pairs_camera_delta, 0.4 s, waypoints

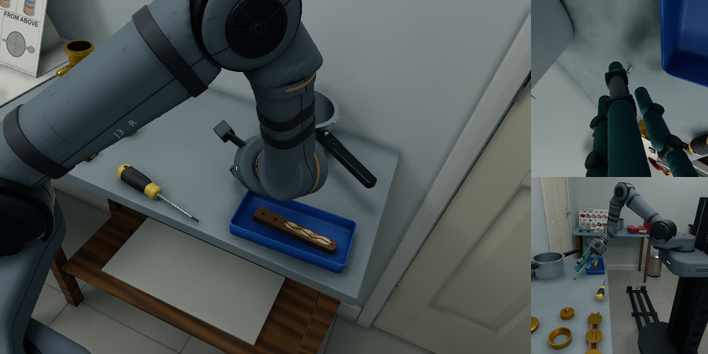R -41 -33 806, -26 -7 96, 8 99 10, 36. Base. Camera 592, 10 -71 -69

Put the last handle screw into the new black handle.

position x=-13 y=+6 z=+15 rotation rx=-0.2 ry=+0.1 rz=-0.1
